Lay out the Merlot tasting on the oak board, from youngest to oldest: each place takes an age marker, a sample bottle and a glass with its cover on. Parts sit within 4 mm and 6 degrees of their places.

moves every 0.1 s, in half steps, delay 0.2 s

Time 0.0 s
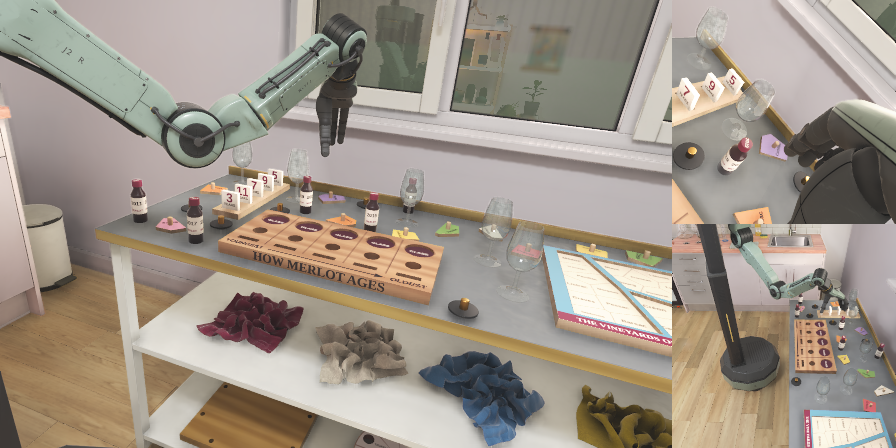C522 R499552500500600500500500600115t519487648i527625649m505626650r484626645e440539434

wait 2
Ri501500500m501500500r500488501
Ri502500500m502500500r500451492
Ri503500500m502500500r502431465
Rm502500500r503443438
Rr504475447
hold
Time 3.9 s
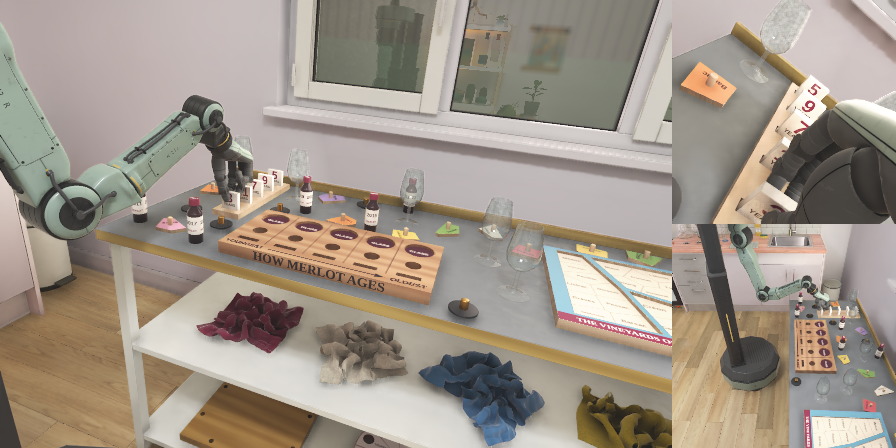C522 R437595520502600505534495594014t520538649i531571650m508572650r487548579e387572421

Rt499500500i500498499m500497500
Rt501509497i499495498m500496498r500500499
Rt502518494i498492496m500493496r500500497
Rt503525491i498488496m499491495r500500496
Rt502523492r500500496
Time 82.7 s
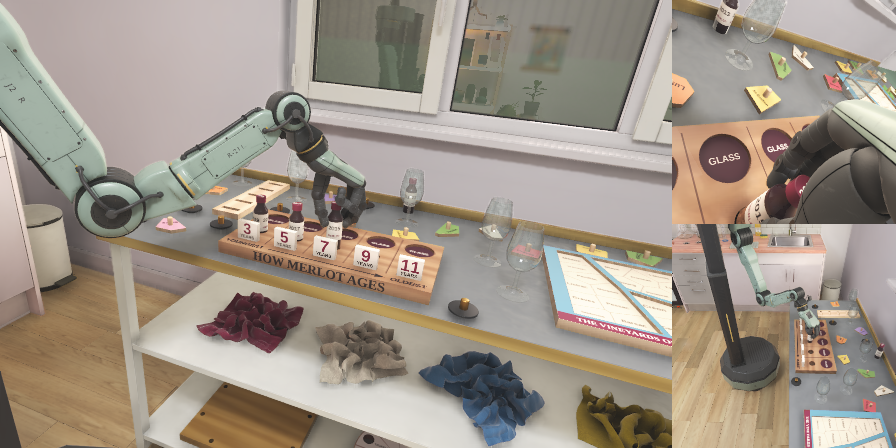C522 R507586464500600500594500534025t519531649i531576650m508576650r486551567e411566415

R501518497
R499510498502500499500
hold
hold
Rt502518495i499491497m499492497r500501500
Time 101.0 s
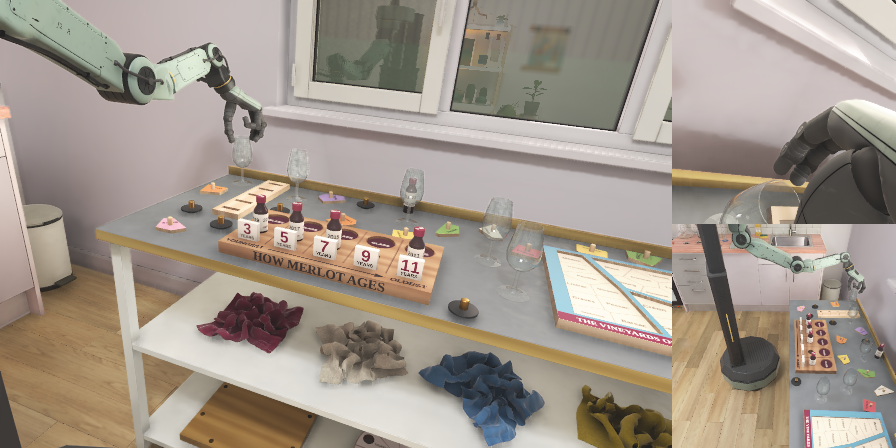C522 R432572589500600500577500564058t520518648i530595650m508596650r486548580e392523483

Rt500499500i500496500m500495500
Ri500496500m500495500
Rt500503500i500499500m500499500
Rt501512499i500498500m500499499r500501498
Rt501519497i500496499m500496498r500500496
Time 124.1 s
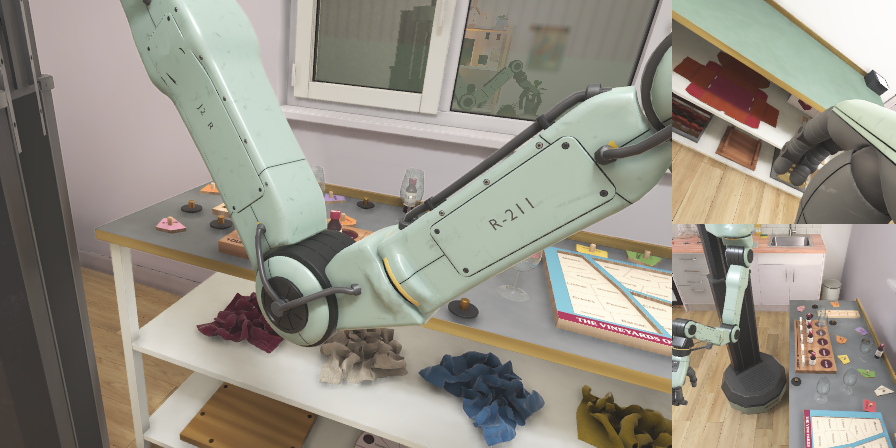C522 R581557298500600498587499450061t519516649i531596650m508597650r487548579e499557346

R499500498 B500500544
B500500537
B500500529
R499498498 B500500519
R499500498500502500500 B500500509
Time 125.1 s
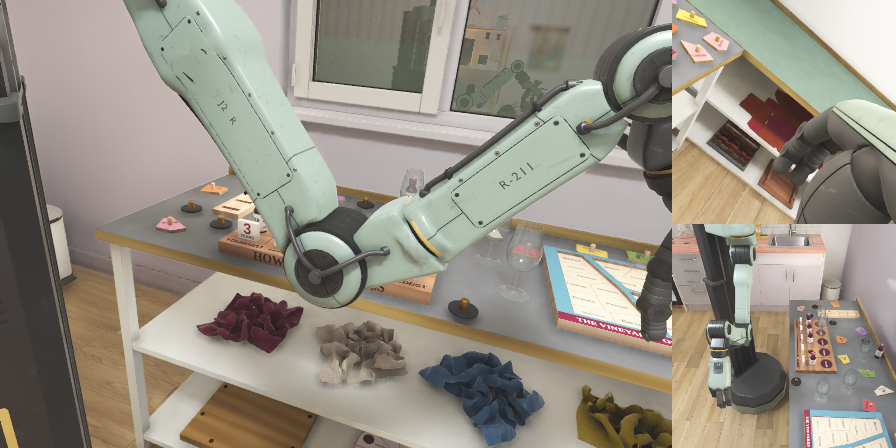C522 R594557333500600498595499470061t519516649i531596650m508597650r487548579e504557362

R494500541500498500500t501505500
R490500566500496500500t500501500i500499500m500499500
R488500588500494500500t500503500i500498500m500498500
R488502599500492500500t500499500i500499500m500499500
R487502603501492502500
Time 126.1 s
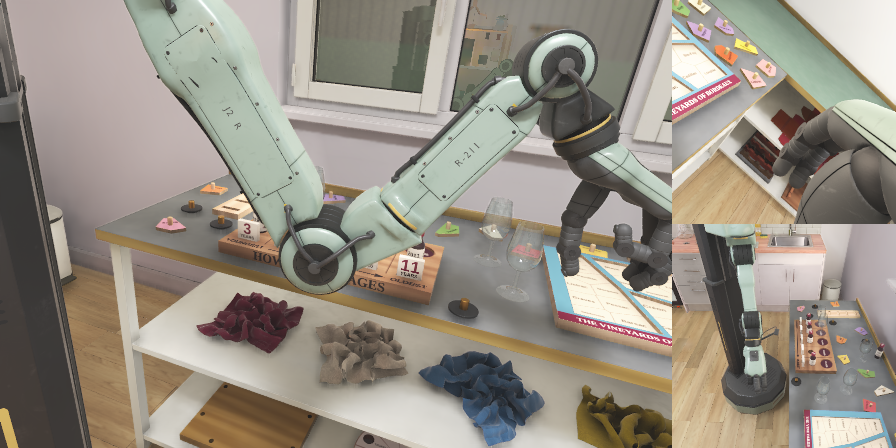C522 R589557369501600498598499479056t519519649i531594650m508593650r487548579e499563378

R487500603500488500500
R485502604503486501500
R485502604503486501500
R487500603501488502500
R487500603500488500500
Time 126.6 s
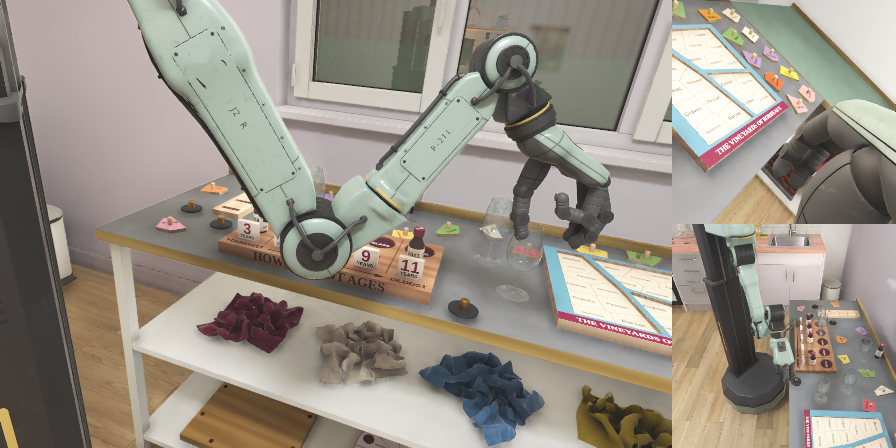C522 R585557399501600498600499490056t519519649i531594650m508593650r487548579e497564390

R487500603502486499500
R487500603503486501500
R487500603503486501500
R487502603502486499500
R485502604502486499500
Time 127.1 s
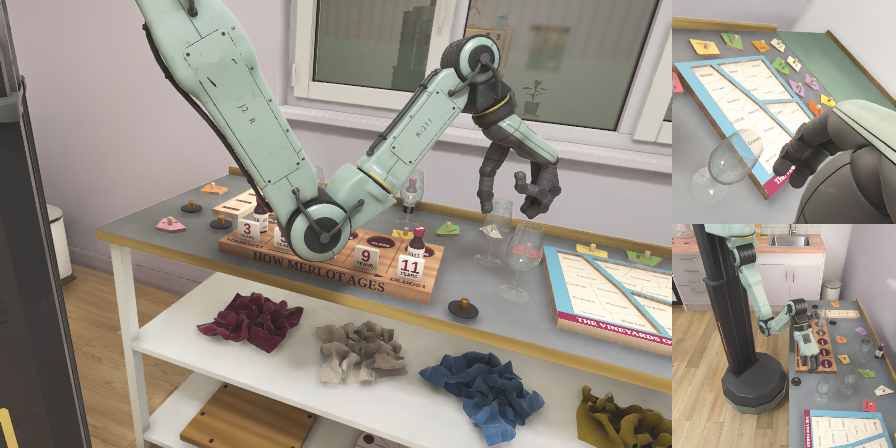C522 R581558428500600498600500503056t519519649i531594650m508593650r487548579e496563402

R485500604502486499500
R487500601502486499500
R487502601501486502500
R487500603501486502500
R485500604502486499500
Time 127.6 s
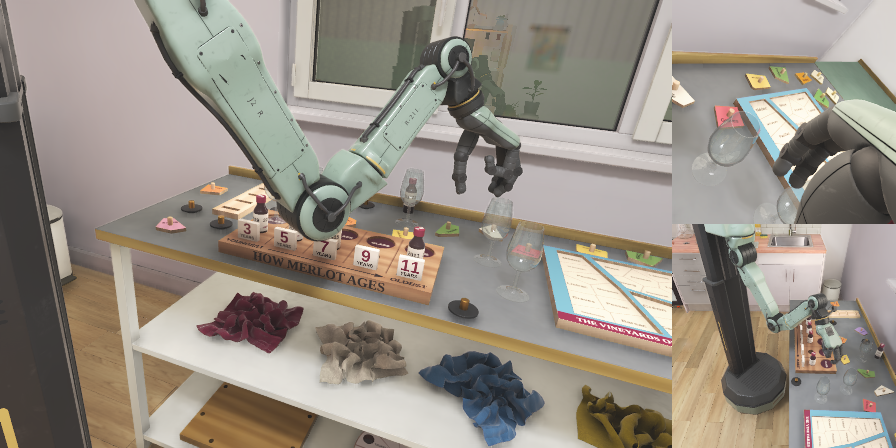C522 R578558457501600499599500516056t519519649i531594650m508593650r487548579e495560414

R485500604502488499500
R487500601502488499500
R487500601502488499500
R487500603502488499500
R487500603502488499500
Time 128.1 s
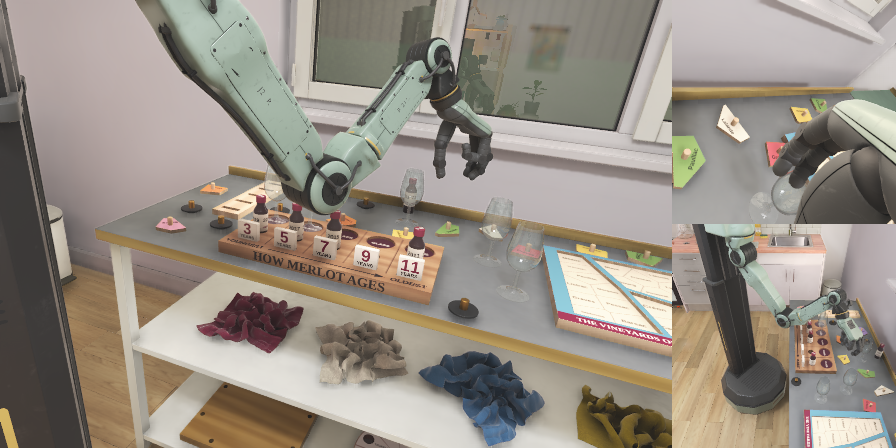C522 R574558486500600498596501528056t519519649i531594650m508593650r487548579e496553428

R487500603504488499500
R487500603504488499500
R487502603502490499500
R487506603502490499500
R487512603502490499500
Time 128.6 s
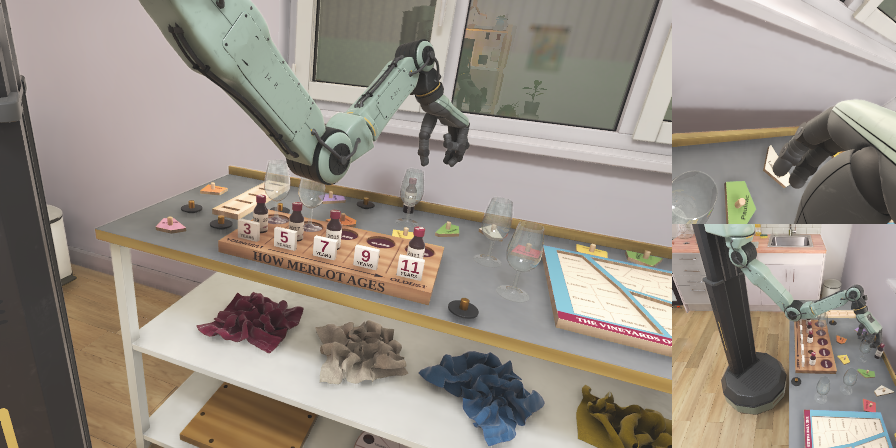C522 R570559515500600499592500539056t519519649i531594650m508593650r487548579e496543442

R489520596502492499500
R490526587504492499500
R493538573504494499500
R495550555502496499500
R497548533502496499500
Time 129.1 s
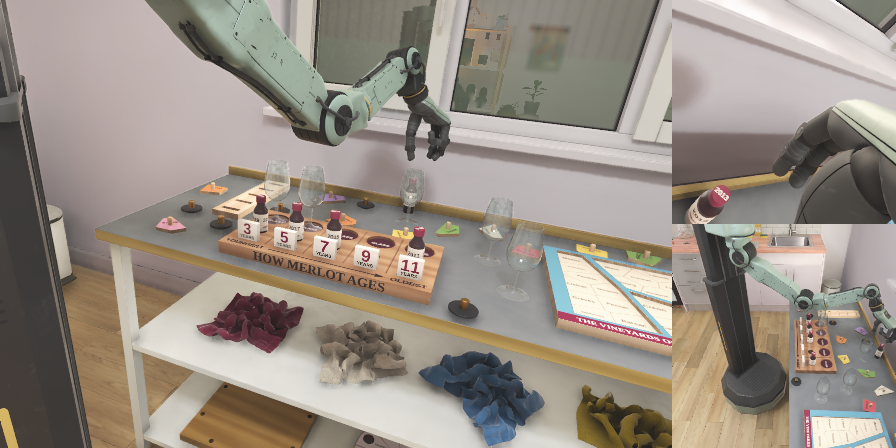C522 R566563543500600499588501547056t519519649i531594650m508593650r487548579e496529456

R501536515
R503522501
hold
hold
R502500499
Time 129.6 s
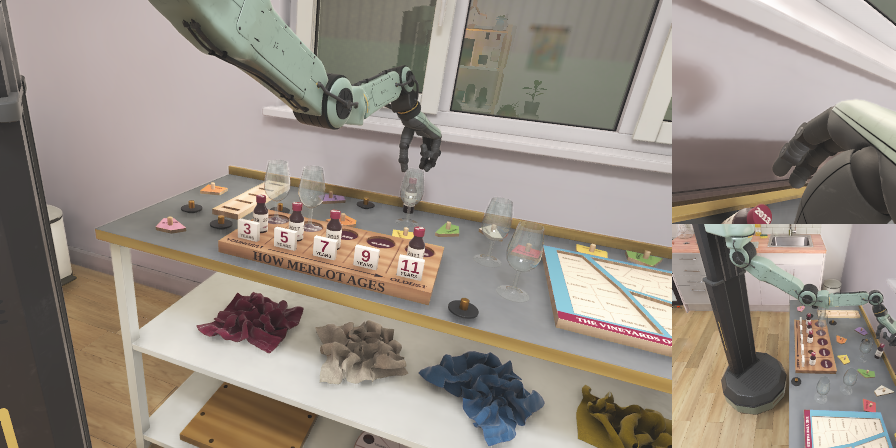C522 R565574551500600499587500550056t519519649i531594650m508593650r487548579e495523460

Rt500501500i500499500m500499500
R500512500t500505500i500496500m500496500
R500528500i500495500m500495500
R500546500t500505500i500495500m500495500
R500560500t500504500i500495500m500495500
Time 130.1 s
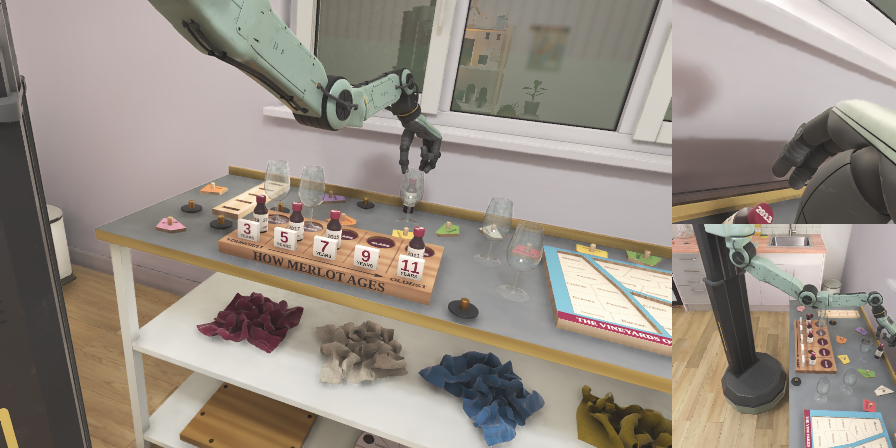C522 R565576551500600500587500550050t519521649i531591650m508591650r487548579e495524460

R499560498t500504500i500495500m500495500
R499550498t500504500i500495500m500495500
R500536500t500504500i500495500m500495500
R500526500t500504500i500495500m500495500
R500514500t500504500i500495500m500495500
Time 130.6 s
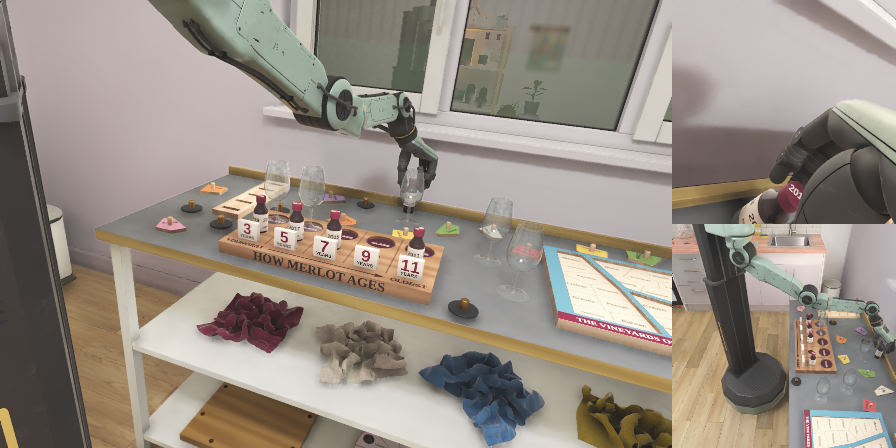C522 R565590551500600499587500550036t520528649i531583650m508583650r487548579e496524460

Rt500505500i500495500m500495500
Rt499500500i500495500m500499500
Rt500503499i500499499m500499499
Rt501511497i499497498m500496498r500501498
Rt502518496i499494498m500493498r500500496
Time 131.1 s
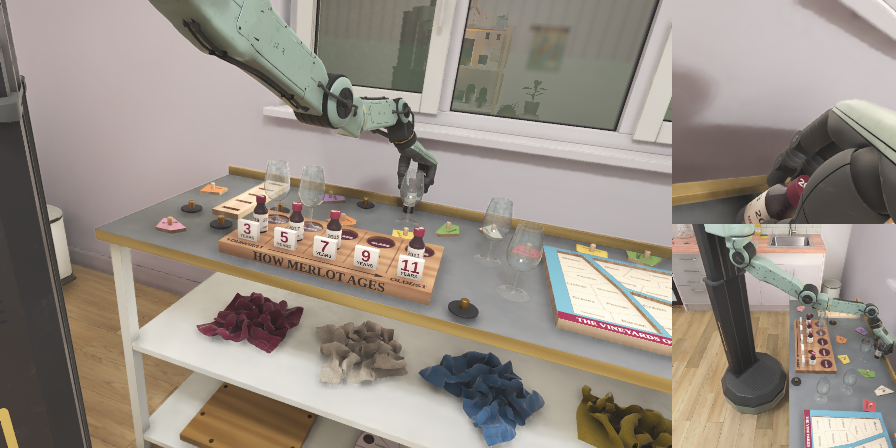C522 R565593551500600500587500550028t519530649i531577650m508578650r487548579e496523460

Rt502518495i499492498m500492497
Ri499491498r500500497
Rm500491497r500500497
Rr500500497
Rr500501497
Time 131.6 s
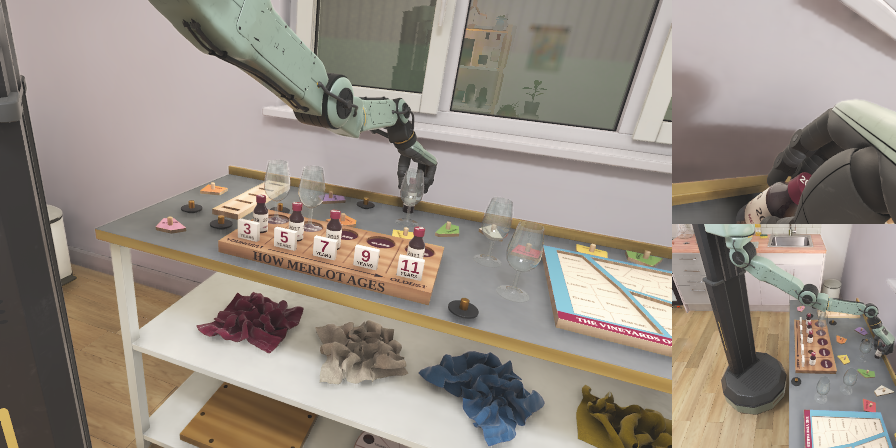C522 R565593551500600500587500550025t520533648i531577650m508578650r487549575e496523460

Rr500501497
R501498502
Rr500501497
hold
hold
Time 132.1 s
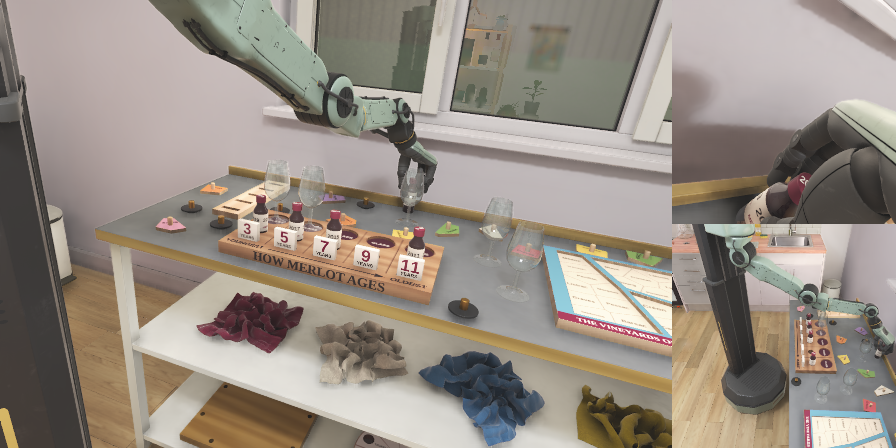C522 R565593551500600500587500550025t520533648i531577650m508577650r487549570e496523460

R499486498r500502499
R499474498
R500472500
R496472500
R479468501
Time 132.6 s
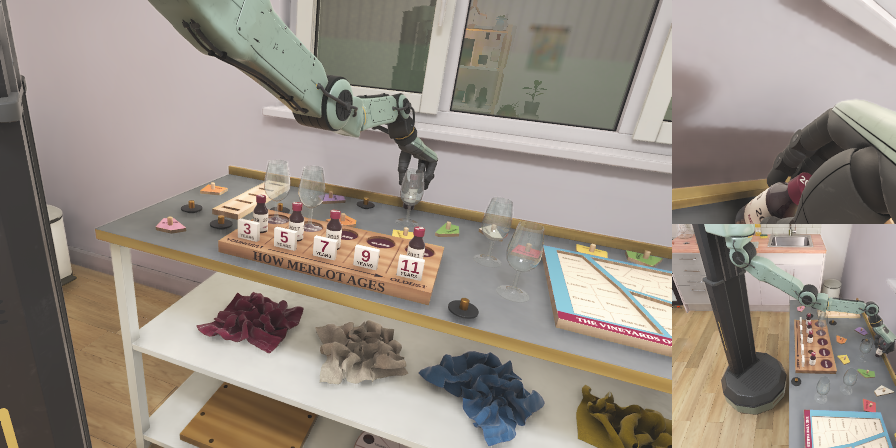C522 R565589551500600500587500550025t520533648i531577650m508577650r487552568e495524460

R458464503
R432466506
R408476507500500500500
R398488496
R401494482
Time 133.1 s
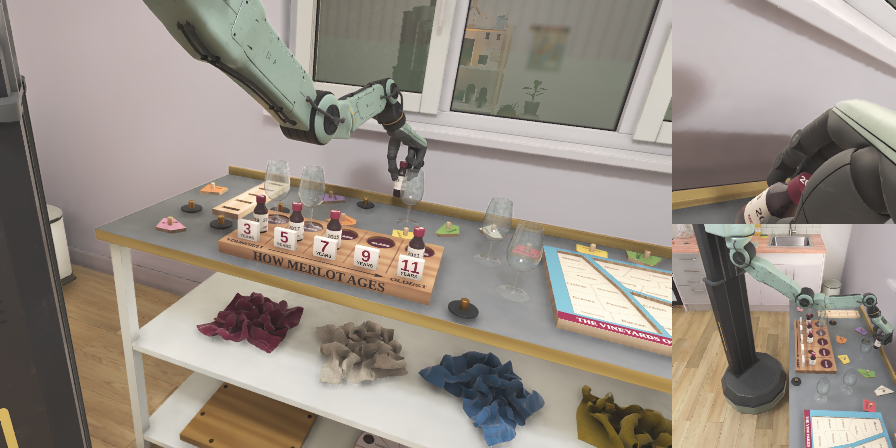C522 R554581552500600500587499550025t520533648i531577650m508577650r487552568e490531458

R423494460
R445494439
R460494423
R471492411498498501500
R482492400
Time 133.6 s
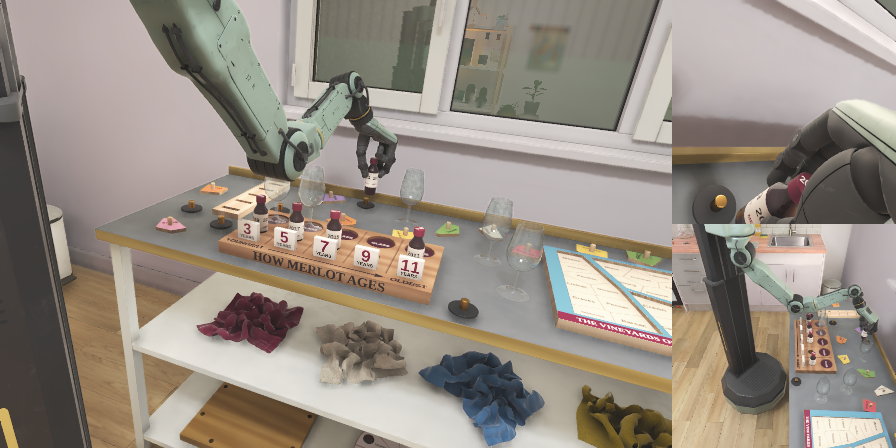C522 R532578542501600501587499550025t520533648i531577650m508577650r487552568e476548449

R491494397498500501500
R497492394
R497492396498500501500
R499492396
R501492395
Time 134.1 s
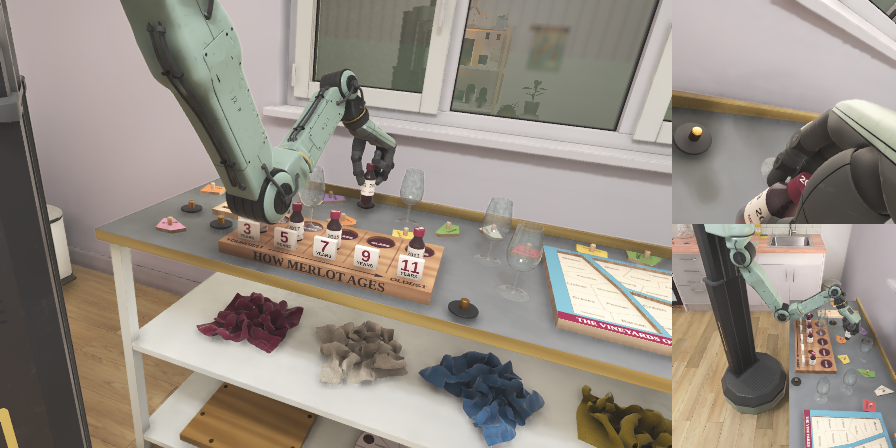C522 R529576514502600501586498550025t520533648i531577650m508577650r487552568e471563431

R503492394
R501494395497502499500
R501496395
R499498396498500501500
R501506395
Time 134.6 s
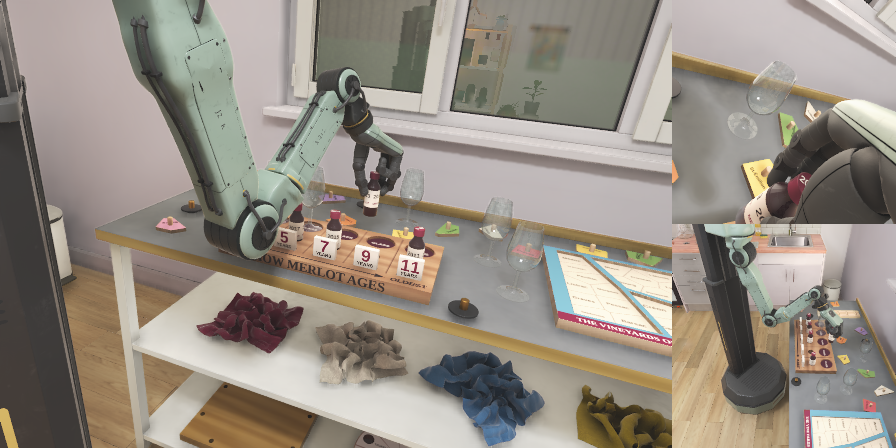C522 R528574485502600501587497550025t520533648i531577650m508577650r487552568e466571412

R502514397
R502520414
R499524441
R501522468497500499500
R500516489
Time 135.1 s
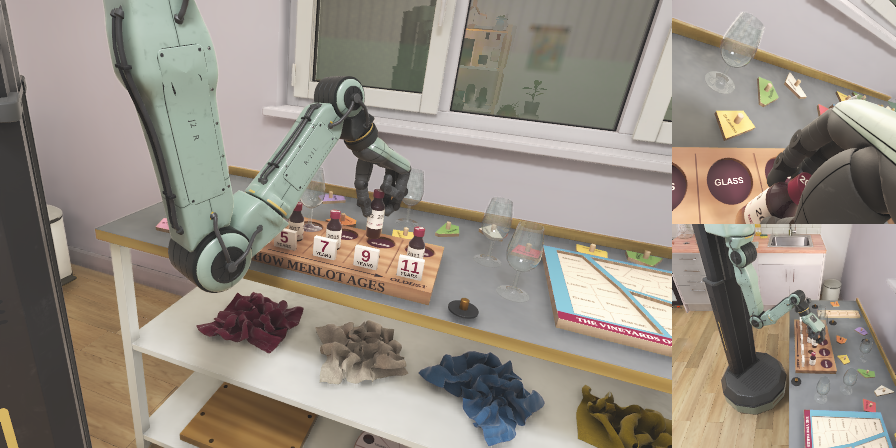C522 R528577459502600501587498550025t520533648i531577650m508577650r487552568e458576394

R501514497
R500518500
R500516500t502516496i498491497m499491496
R500508500
hold
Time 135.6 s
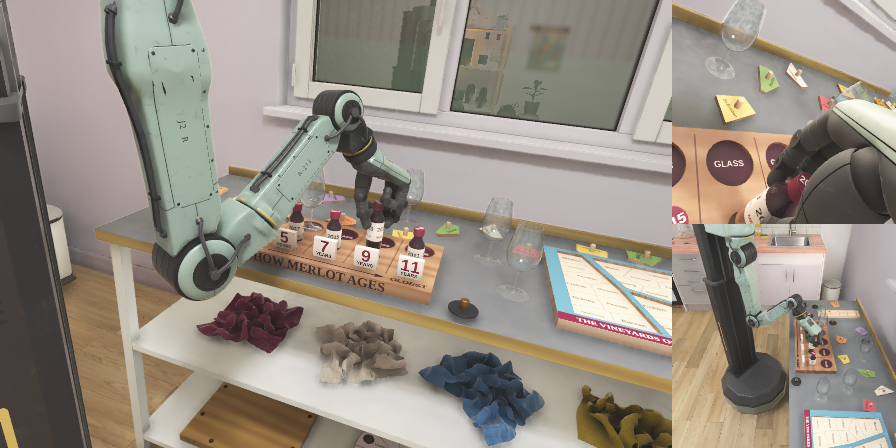C522 R528582456502600500586498550025t520533648i531577650m508577650r487552568e453576390

hold
R499508498
R499516498
R499518498
R500516500
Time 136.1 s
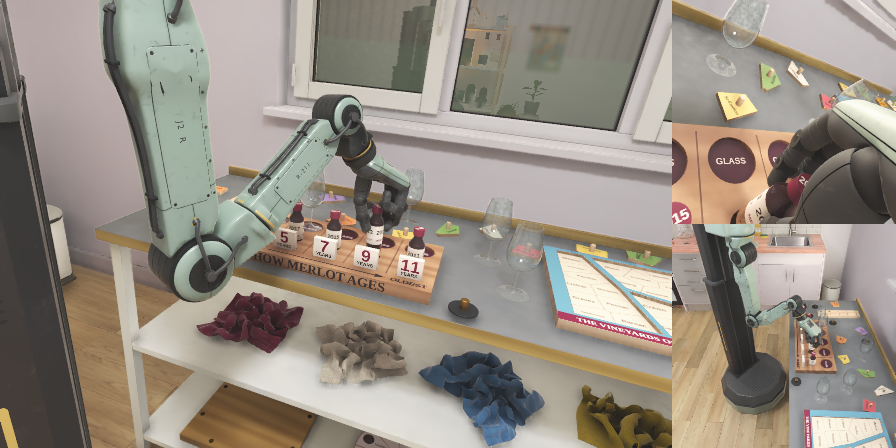C522 R528584456502600500586498550025t520533648i531577650m508577649r487552568e452577389

R500520500
R500522500501500502500
R500520500
R502516499
hold
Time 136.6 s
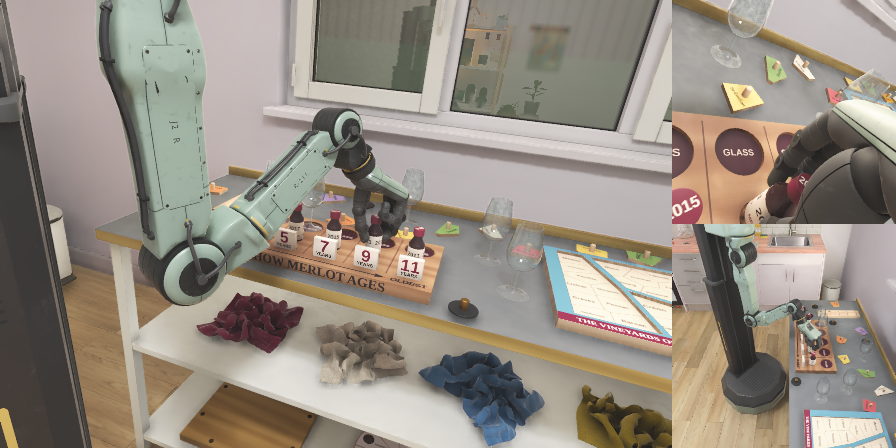C522 R528590456502600500586498550025t520533648i531577650m508577649r487552568e450577386

R500502500
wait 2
Rt501513497i499493498m500494497
R500500500t500504499i500498499m500498499
Rt500499500i500501500m500501500
hold
R500498500i500501500
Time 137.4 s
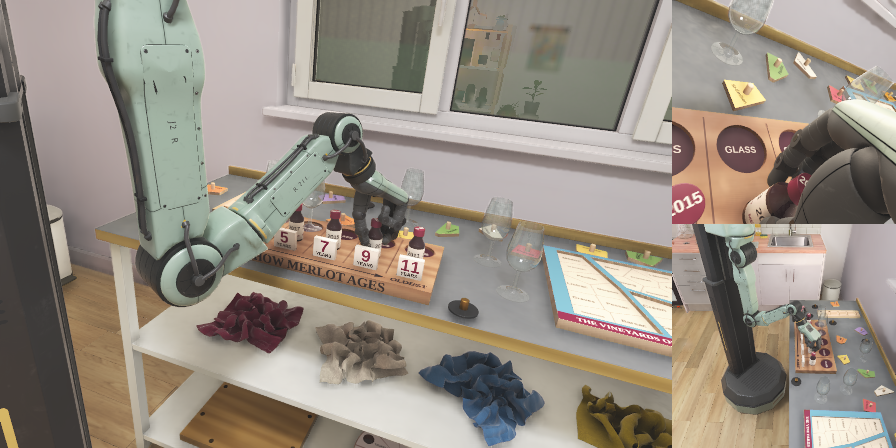C522 R528591456502600501586498550026t520532648i531577649m508577649r487552568e449577386

Rt500499500m500501500
Rt500497500i500503500m500503500
Rt500495500i500506500m500507500r500498503
Rr500497507
Rt500499500r500497508
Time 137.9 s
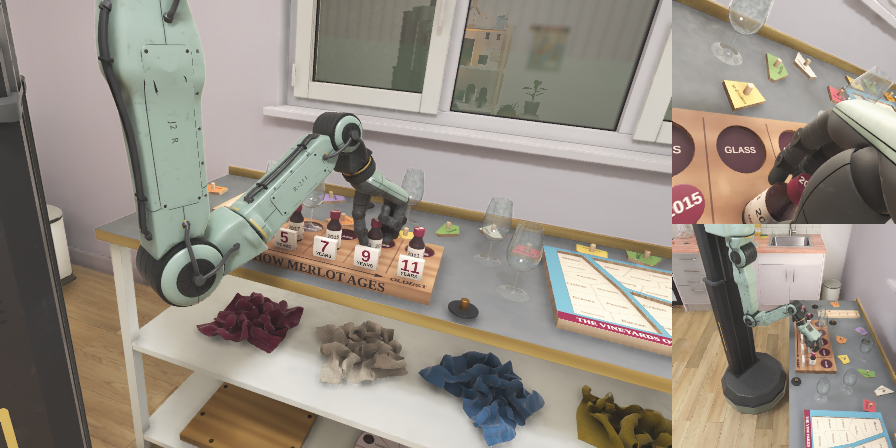C522 R529591456502600501586498550033t520529648i531581650m508581649r487552568e449577386

R500496500t499499500i500502500m500502500r500499507
R500480500t499496500i499505500m500505500r500500505
R500460500t500493500i499508500m500508500r500500503
R500432500t500490500i500510500m500510500
R502416499501500502500t500489500i500510500m500510500
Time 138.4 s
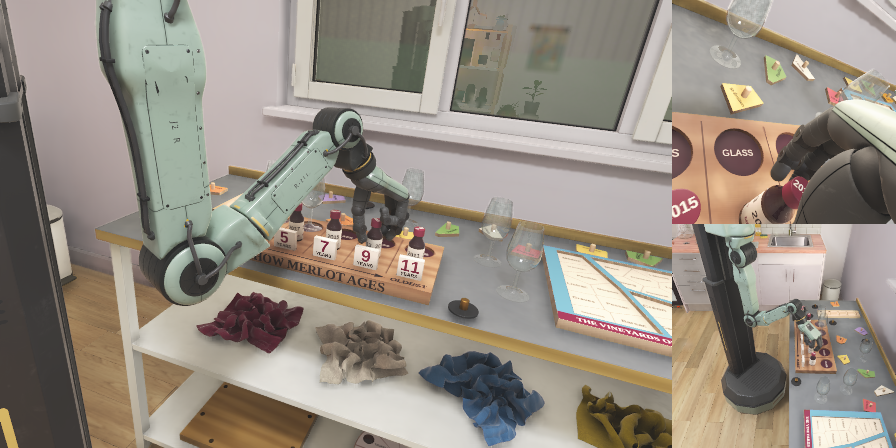C522 R528588456502600501587498550046t519524648i531588650m508589649r487549579e450577386

R516428496t500492500i500508500m500507500
R538450492
R566462484
R590466477
R600470475
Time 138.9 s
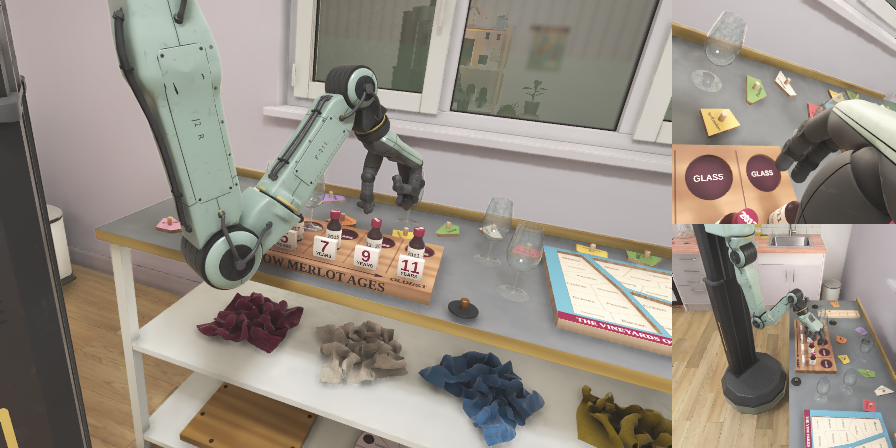C522 R534570455501600501586499550070t519512648i531601650m508600649r487549579e462575396

R603474474
R603478472
R603480472
R602482475
R602482475497500499500
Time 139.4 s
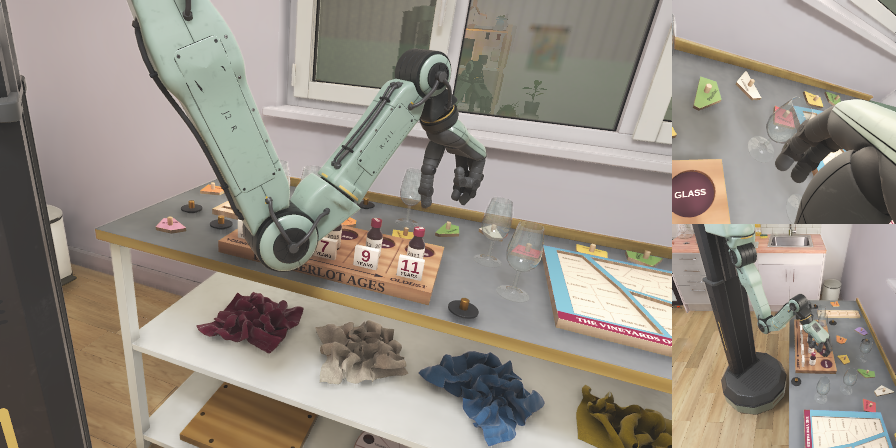C522 R562563447500600501586500550070t519512648i531601650m508601649r487549579e483569402

R603484474
R602488475
R592494478
R578500481501502497500
R555510486
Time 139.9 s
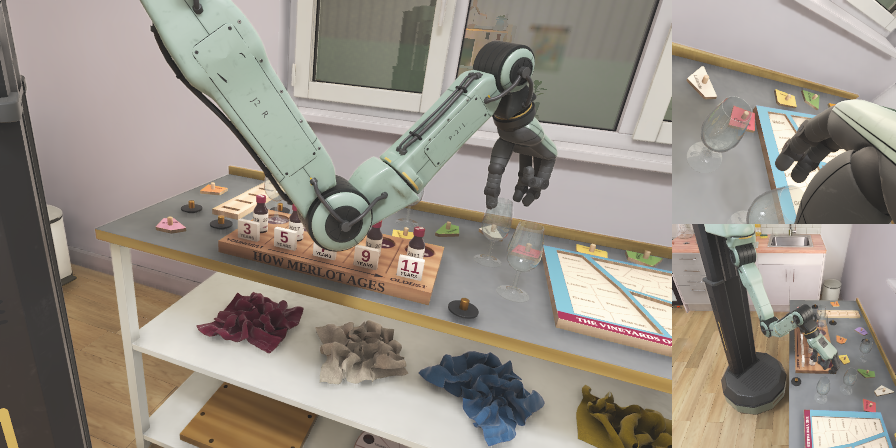C522 R591559440499600500586501550070t519512648i531601650m508601649r487549579e504558402

R532516494
R513512500
hold
R498502501500500500500
hold
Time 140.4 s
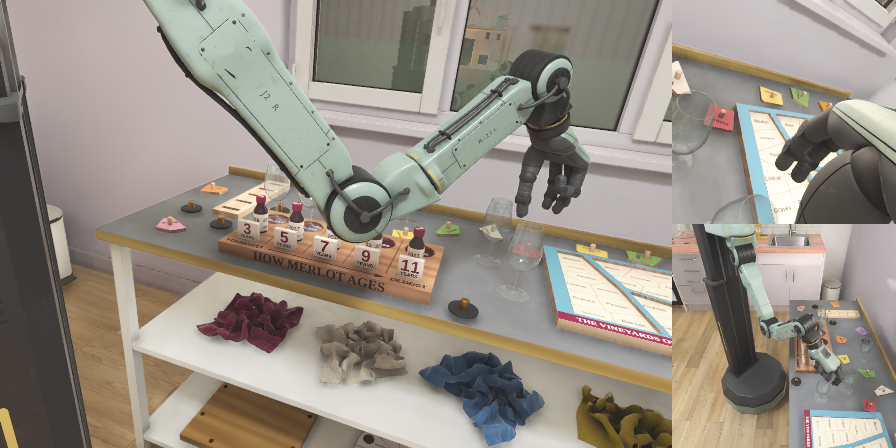C522 R602561437500600500587500550070t519512648i531601650m508601649r487549579e511553400

R500504500t500503500i500498500m500499500
R498522501t500507500i500494500m500495500
R498540501
R500554500t500505500i500495500m500495500
R500558500t500504500i500495500m500496500
R500548500i500495500m500496500
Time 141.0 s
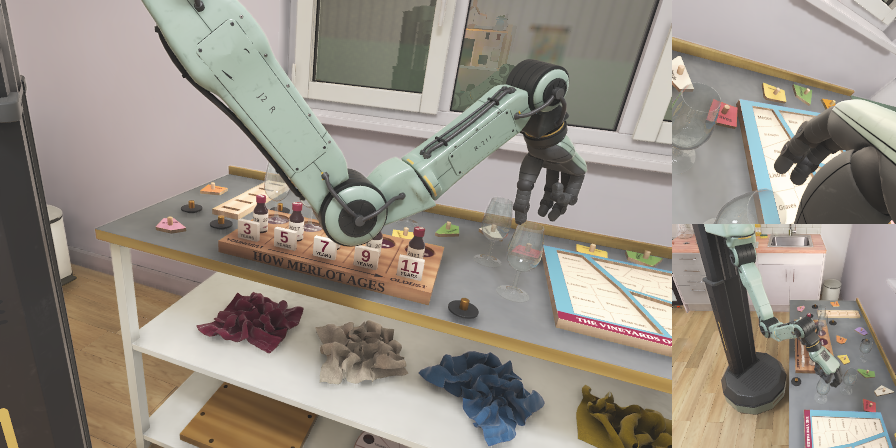C522 R601566438500600500587500550060t520517648i531596650m508597649r487549579e508555400

R500532500t500503500i500495500m500496500
R498516501t500503500i500496500m500496500
Rt500499500i500496500m500496500
Ri500501500m500496500
Rm500496500
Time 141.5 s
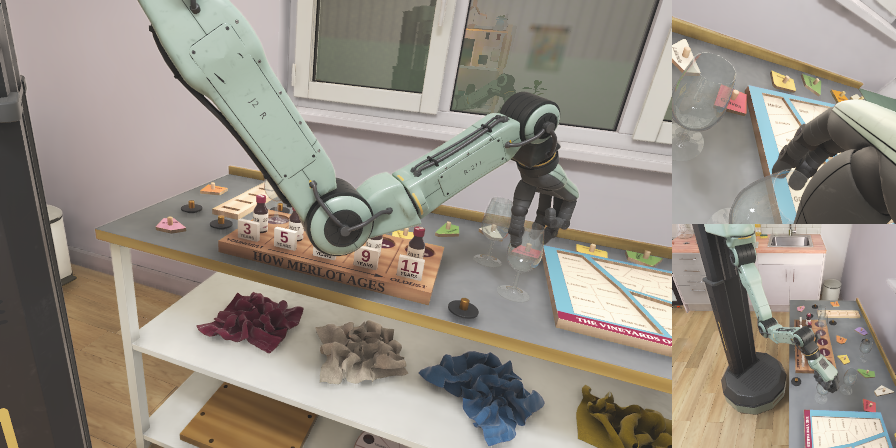C522 R601576438500600500587500550050t519521649i531590650m508590649r487549579e504559399

Rt500501500i500499500m500501500
Rt500509499i500496499m500498499r500500499
Rt501515498i500492499m500495498r500500496
Rt501519497i499491499m500492498
R502498499r500500496
R500486500i499490498m500491498r500500497
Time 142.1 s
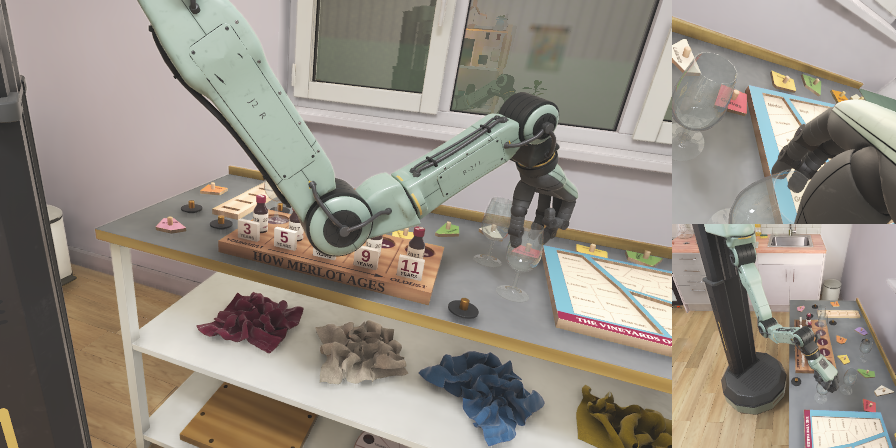C522 R601577438500600500587500550048t519521648i531588649m508588649r487549578e504559399

R500474500r500500497
R500474500t502518497r500501497
R496476501i499491499m500492498r500501497
R480468514
R458458531r500501497
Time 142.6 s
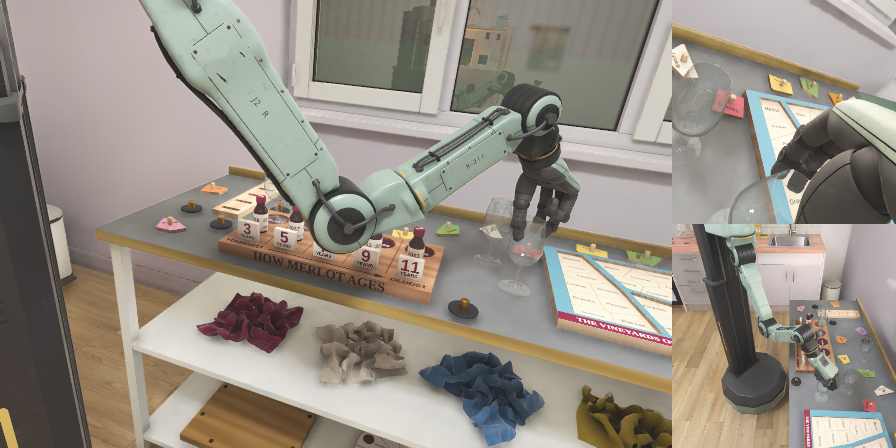C522 R601573438500600500587500550046t519522648i531587650m508587649r487549572e505558399

R434460546
R419470556
R414480560r500501499
R411488559
R412492561
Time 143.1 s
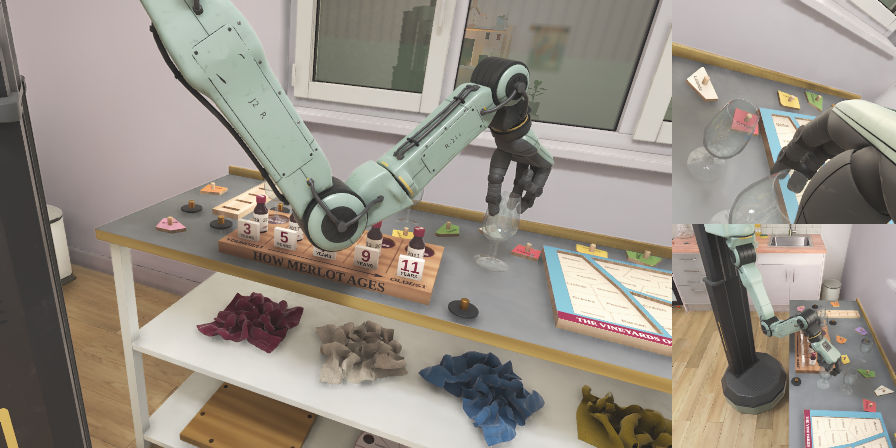C522 R588563447500600500587499550046t519522649i531588650m508587649r487551568e501560404

R412496561
R419504556
R429510550501498502500
R454510532
R480508514
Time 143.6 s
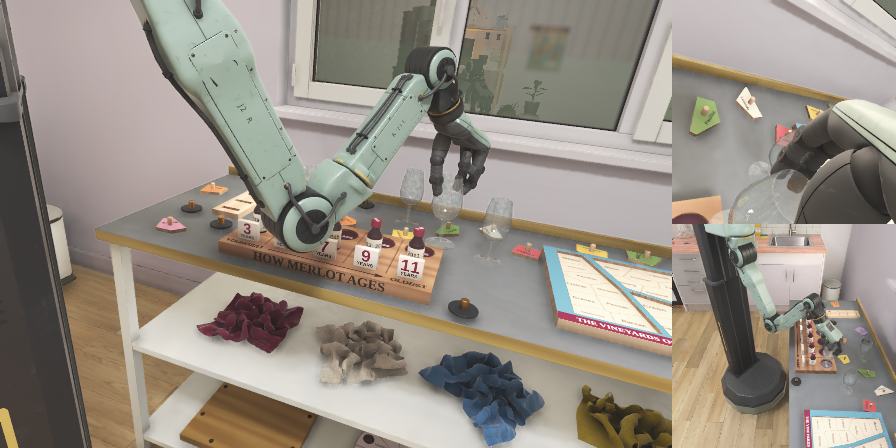C522 R564562463501600500587499550046t519522649i531588650m508587649r487551567e488565410

R493514503
R500520500
R502514499
hold
hold
